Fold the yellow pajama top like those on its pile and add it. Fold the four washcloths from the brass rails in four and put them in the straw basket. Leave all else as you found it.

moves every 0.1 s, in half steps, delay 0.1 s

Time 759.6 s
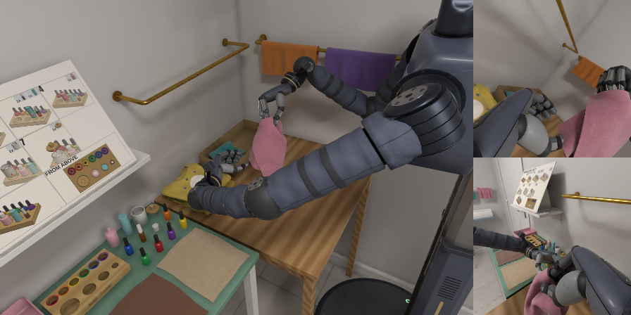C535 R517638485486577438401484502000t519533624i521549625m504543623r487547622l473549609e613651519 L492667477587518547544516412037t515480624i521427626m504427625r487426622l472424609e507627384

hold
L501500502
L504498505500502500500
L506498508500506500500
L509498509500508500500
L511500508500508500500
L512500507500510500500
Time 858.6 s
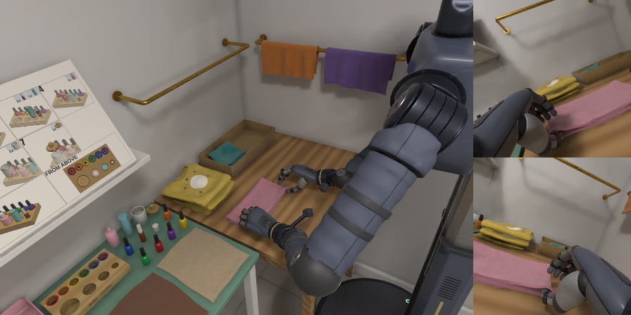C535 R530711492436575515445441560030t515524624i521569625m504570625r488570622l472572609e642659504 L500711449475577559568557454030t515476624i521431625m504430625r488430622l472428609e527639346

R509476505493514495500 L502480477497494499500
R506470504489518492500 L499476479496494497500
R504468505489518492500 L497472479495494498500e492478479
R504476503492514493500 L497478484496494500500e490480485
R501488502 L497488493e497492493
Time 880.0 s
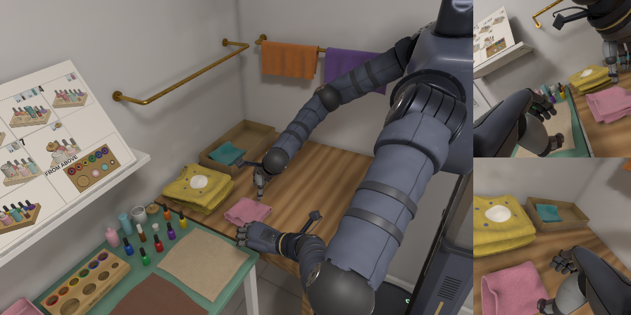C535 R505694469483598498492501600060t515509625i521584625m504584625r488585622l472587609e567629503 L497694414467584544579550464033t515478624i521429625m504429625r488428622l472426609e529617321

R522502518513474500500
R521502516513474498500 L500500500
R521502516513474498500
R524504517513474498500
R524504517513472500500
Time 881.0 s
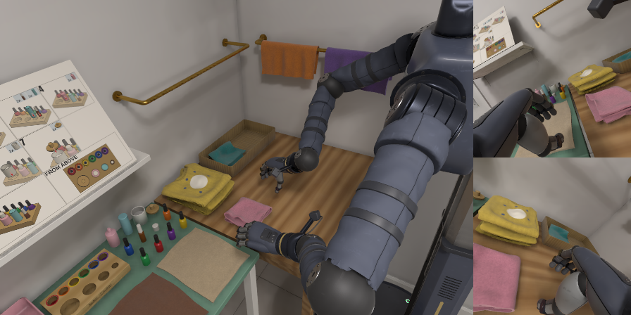C535 R516696479481597513445479581060t515509625i521584625m504584625r488585622l472587609e573625519 L498694414467584544579550464033t515478624i521429625m504429625r488428622l472426609e529617321

R511504510506488499500
hold
hold
hold
Re512512501
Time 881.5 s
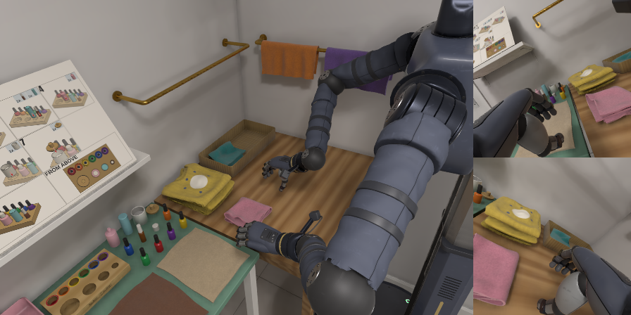C535 R519697481480597515438475574060t515509625i521584625m504584625r488585622l472587609e574624522 L497694414467584544579550464033t515478624i521429625m504429625r488428622l472426609e529617321

Re535538503
Re554560501
Re559566494
Re561562489
Re559560480
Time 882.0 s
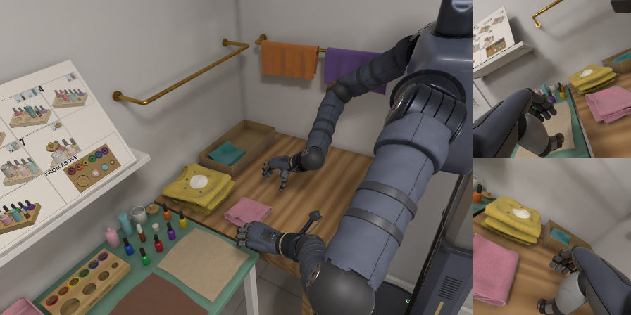C535 R519696481481597515438476575060t515509625i521584625m504584625r488585622l472587609e584634521 L498694414467584544579550464033t515478624i521429625m504429625r488428622l472426609e529617321

Re560558473
Re560556467
Re557552462
Re556550455
Re555546449
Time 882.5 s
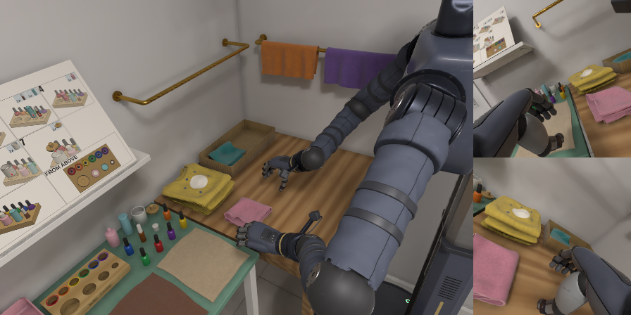C535 R519696481481597515438476575060t515509625i521584625m504584625r488585622l472587609e599649514 L497694414467584544579550464033t515478624i521429625m504429625r488428622l472426609e529617321

Re555542443
Re541530452
R502502499
hold
hold
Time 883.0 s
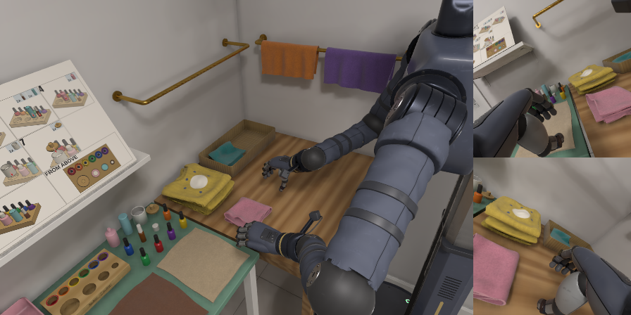C535 R519696480480597515438476575060t515509625i521584625m504584625r488585622l472587609e610658502 L498694414467584544579550464033t515478624i521429625m504429625r488428622l472426609e529617321

hold
hold
B500500508
B500500523
B500500542
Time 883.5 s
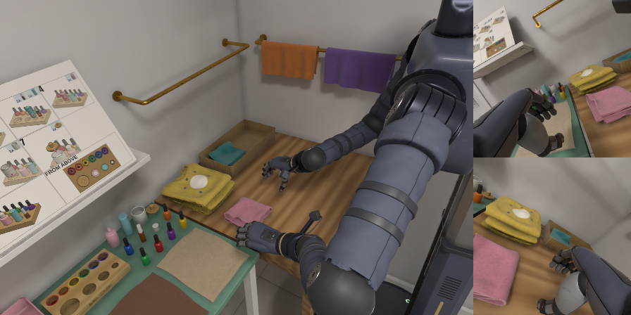C535 R519697480480597515438475574060t515509625i521584625m504584625r488585622l472587609e610658502 L498694413466584543579550465033t515478624i521429625m504429625r488428622l472426609e530617320

R498498496500498500500 L500500496 B500500555
L500500496500498500500 B500500562
L501500497 B500500562
B500500555
B500500540
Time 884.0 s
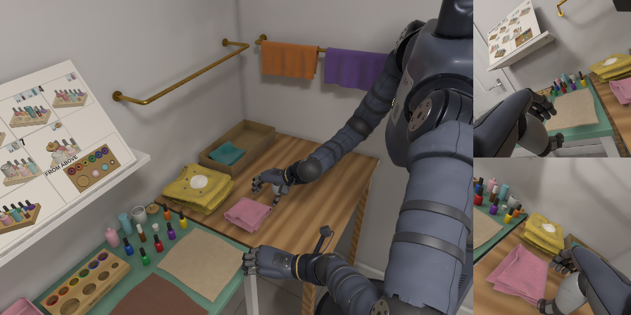C535 R509696459477597511424476560060t515509625i521584625m504584625r488585622l472587609e594658499 L501694389459584536585550481033t515478624i521429625m504429625r488428622l472426609e550617305

B500500521
hold
R501500504 L499500504
hold
hold
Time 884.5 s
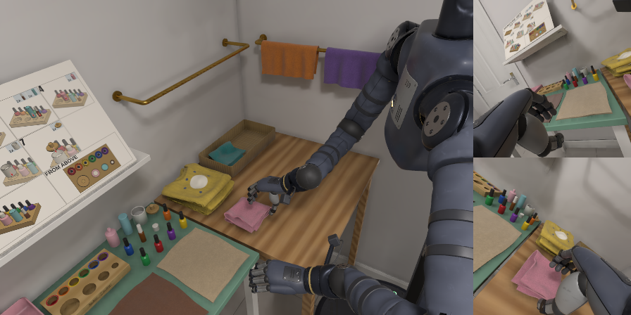C535 R506696450477597509419475554060t515509625i521584625m504584625r488585622l472587609e588658497 L504694380456584532586550488033t515478624i521429625m504429625r488428622l472426609e560617300

hold
R500500500t500501500i500499500m500499500r500499500
R495502505500500498500t500504500i500498500r500495500l500495500
R490502510497500494500t501518499i500491500m500496500
R483504517494500491500t500503500i500498500m500499500
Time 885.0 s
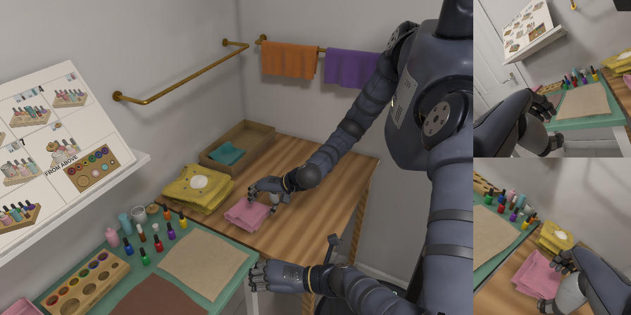C535 R506697451477597509419476554058t515511625i521583625m504583625r488583622l472585610e588658497 L504694381456584532586550488033t515478624i521429625m504429625r488428622l472426609e559617300

R477506520494500489500t501515497i500490499m500493499
R472508525494500487500t499494500i500501500m500498500
R470508527491500485500
R468510528491500483500
R468510528491500483500
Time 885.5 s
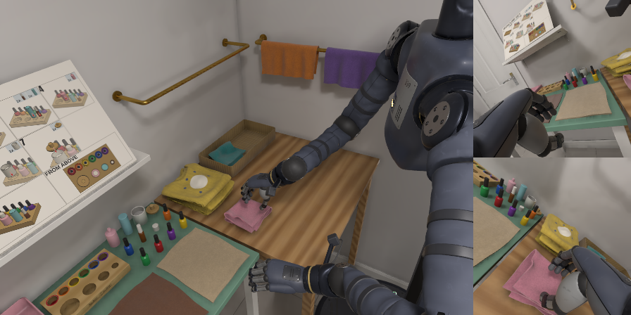C535 R501698456487599504418486555042t515520624i521577625m504578625r488580622l472582609e584656499 L504694381456584532586550488033t515478624i521429625m504429625r488428622l472426609e559617300

R468508528491500483500
R470508527493500485500
R470510527493500485500
R468510528491500485500e469482507
R472508527491502485500
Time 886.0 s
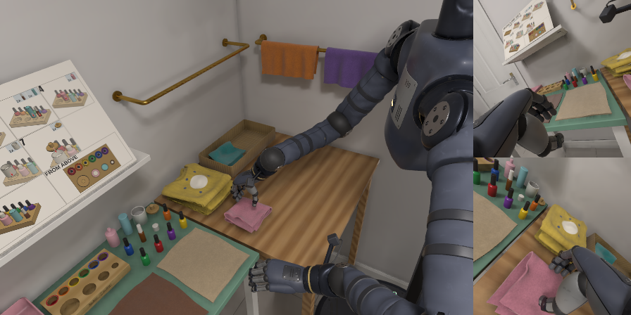C535 R493701463502600497417503556050t515514624i521579625m504579625r488580622l472582609e577653500 L504694381456584532586550488033t515478624i521429625m504429625r488428622l472426609e559617300

R476506524494502487500
R481506518494500491500
R486504513497500494500
R493502507
R498500502500500498500
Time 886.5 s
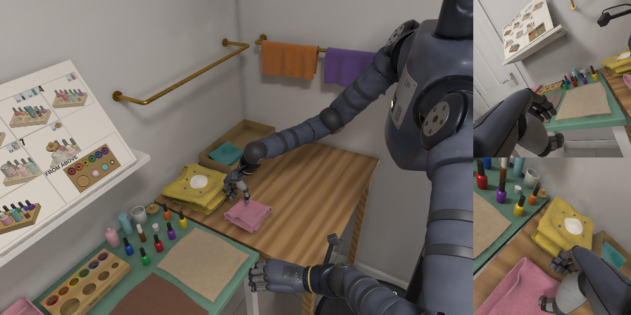C535 R486703469514599490418517555050t515514624i521579625m504579625r488580622l472582609e571649501 L504694381456584532586550488033t515478624i521429625m504429625r488428622l472426609e559617300

hold
hold
R500504500t500503500i500497500m500497500r500497500l500497500
R498508500498500498500t501507500m500498500
R498512500497500496500t500502500m500498500
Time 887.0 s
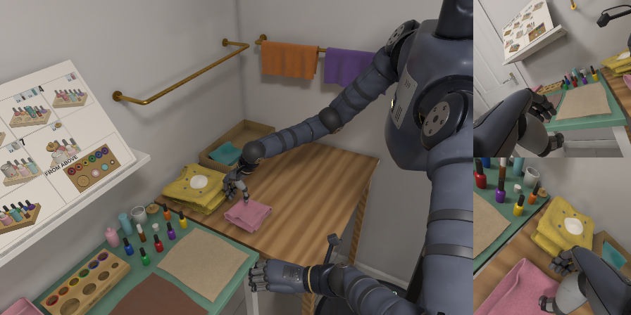C535 R486704469515598490419518555049t515515624i521578625m504579625r488579622l472581609e571649500 L504694381456584532586550488033t515478624i521429625m504429625r488428622l472426609e559617300

R498516498497500494500t501507499i500496500m500498500
R498520498495500495500t500499500i500499500m500499500
R496520501495500495500t500498500i500501500
R498522502497500494500
R498522500497500496500
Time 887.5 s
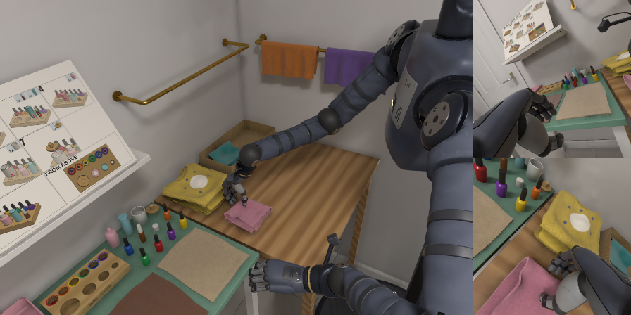C535 R486708469519597486420524555042t515519624i521575625m504576625r488577622l472579609e569649498 L504694381456584532586550488033t515478624i521429625m504429625r488428622l472426609e559617300

R500520500
R500518500
R500516500
R500512500
R500508502
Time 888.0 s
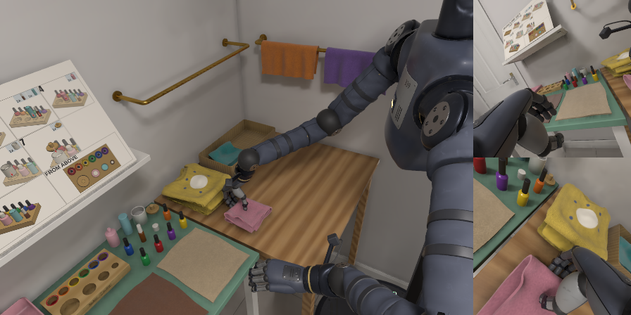C535 R485713469521597485420526554043t515518624i521576625m504576625r488577622l472579609e568649497 L504694381456584532586550488033t515478624i521429625m504429625r488428622l472426609e559617300

R502508500
R502508500500500498500
hold
hold
R504508499497500496500t500504500i500497500m500496500r500496500l500497500
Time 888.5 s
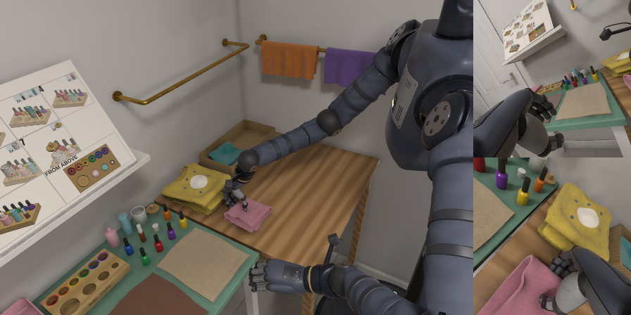C535 R485714469521597485420525554044t515517624i521575625m504576625r488577622l472579609e568649496 L504694381456584532586550488033t515478624i521429625m504429625r488428622l472426609e559617300

R504508499497500492500t500505500i500496500m500495500r500495500l500496500
R506508499494500491500m500495500r500495500l500496500
R506508499494500491500t500504500i500497501m500495500r500495500l500495500
R506508499494500491500t500504500i500497501m500495500r500495500
R506508497494500489500t500504500i500497500m500495500r500494500l500495500
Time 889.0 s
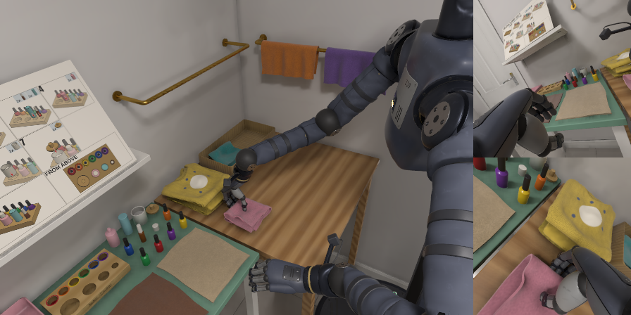C535 R485714469524595482421530554034t515521624i521571625m504570625r488571622l472574609e567648496 L504694381456584532586550488033t515478624i521429625m504429625r488428622l472426609e559618300

R508508497494500489500t500505500i500496500m500495500r500494500l500495500
R506508497494500491500t500505500i500497500m500495500r500494500l500495500
R504506499496500490500t500505500i500498501m500495500r500494500l500494500
R506506499496500490500t500505500i500498501m500495500r500494500l500494500
R506506499494500491500t500506500i500497501m500495500r500494500l500494500
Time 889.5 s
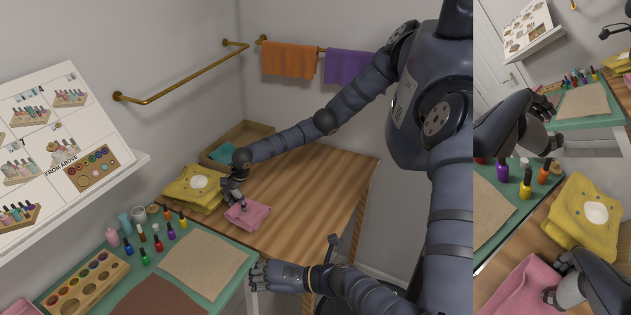C535 R486715468531593478423538552023t515526625i521564625m504563625r488563622l472567609e565647495 L504694381456584532586550488033t515478624i521429625m504429625r488428622l472426609e559618300

R506506499495500493500t500507500i500496501m500495500r500494500l500494500
R504506499497500494500t500508499i500496500m500494499r500494500l500494500
Rt500509499i500494500m500494499r500494499l501494500
Rt500504499i500494500m500494500r500494499l501494500
Ri500494500m500494500r500495500l500494500
